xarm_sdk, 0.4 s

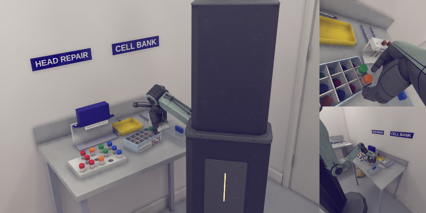R 328 356 74, 2 3 -100, 99 13 3, 28, tips 19 24 149, 20 88 150, 8 53 87, -14 49 79. Base. Camera -1081 -27 821, 89 23 -40, 23 -97 -4
arm.set_servo_cartesian([327.7, 355.9, 74.3, 178.4, -1.6, 97.4])
arm.set_gripper_position(203)
arm.move_thumb(19.4, 23.8, 148.6)
arm.move_index(19.8, 88.1, 150.2)
arm.move_middle(8.2, 52.8, 87.2)
arm.move_ring(-13.5, 48.8, 79.0)
base.move(0.0, 0.0, 0.0)

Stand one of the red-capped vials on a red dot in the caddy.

arm.set_servo_cartesian([315.2, 370.3, 96.4, 178.4, -1.6, 97.4])
arm.set_gripper_position(204)
arm.move_thumb(19.6, 23.7, 148.6)
arm.move_index(19.8, 88.0, 150.2)
arm.move_middle(8.2, 52.8, 88.7)
arm.move_ring(-13.6, 48.7, 79.3)
base.move(0.3, 0.0, 0.0)
